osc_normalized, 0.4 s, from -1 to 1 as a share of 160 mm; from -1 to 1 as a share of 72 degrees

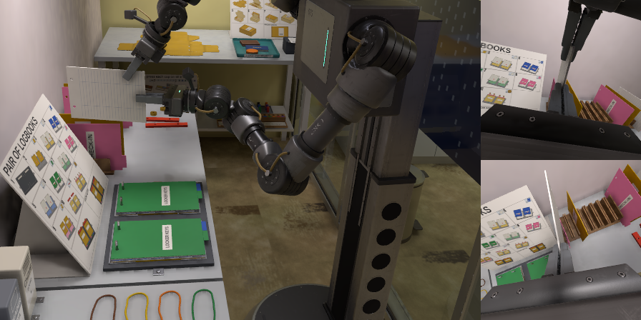R 613 -98 1158, 55 -15 -82, -25 -97 0, 2. L 582 -90 1096, 97 -25 -1, -25 -97 0, 2. Base. Camera 613 1293 1616, -20 -87 -46, -98 20 5

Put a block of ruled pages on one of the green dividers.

[0.002, -0.002, -0.003, 0.000, 0.000, 0.000, 0.63, 0.000, 0.000, 0.000, 0.000, 0.000, 0.000, 1.00, 0.000, 0.000, 0.000]
